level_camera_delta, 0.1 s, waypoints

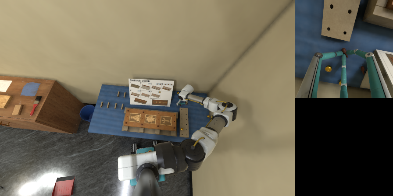R 339 1224 519, 0 100 0, -92 0 39, 7, tips 0 -10 199, 13 8 199, -4 2 199. Base. Camera 1236, 0 90 43, 100 0 0

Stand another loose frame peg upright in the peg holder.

R503500514500501501498t500501500i500499500m501500500 B500500500
